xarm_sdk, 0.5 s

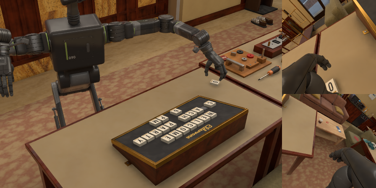R 366 -358 217, 0 0 -100, 99 -15 0, 96, tips 15 -12 123, 21 106 124, 4 106 125, -13 107 122, -28 104 102. L 398 668 70, 1 0 -100, -80 -60 -1, 67, tips 15 -5 125, 23 -88 125, 7 -88 126, -10 -40 66, -22 -39 60. Base. Camera 1721 -274 996, -78 30 -55, 36 93 0
right.set_servo_cartesian([366.0, -358.0, 217.4, -179.8, 0.2, 81.6])
right.set_gripper_position(850)
right.move_thumb(15.0, -12.0, 123.1)
right.move_index(21.1, 105.6, 124.2)
right.move_middle(4.0, 106.3, 125.3)
right.move_ring(-12.5, 106.7, 121.6)
right.move_little(-28.1, 104.4, 102.2)
left.set_servo_cartesian([397.7, 668.1, 69.6, -179.7, -0.5, -53.5])
left.set_gripper_position(595)
left.move_thumb(14.6, -5.5, 124.6)
left.move_index(23.3, -87.5, 125.0)
left.move_middle(6.6, -87.9, 125.6)
left.move_ring(-9.8, -40.5, 65.9)
left.move_little(-21.7, -39.4, 59.6)
base.move(0.0, 0.0, 0.0)

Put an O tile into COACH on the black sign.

right.set_servo_cartesian([365.8, -358.0, 216.9, -179.8, 0.2, 81.6])
left.set_servo_cartesian([375.5, 696.4, 45.6, -180.0, -0.1, -51.4])
left.set_gripper_position(597)
left.move_thumb(14.8, -5.2, 124.5)
left.move_index(23.8, -88.2, 125.5)
left.move_middle(6.6, -88.0, 125.6)
left.move_ring(-9.8, -40.6, 65.8)
left.move_little(-21.3, -39.3, 58.8)
base.move(0.1, 0.0, 0.0)
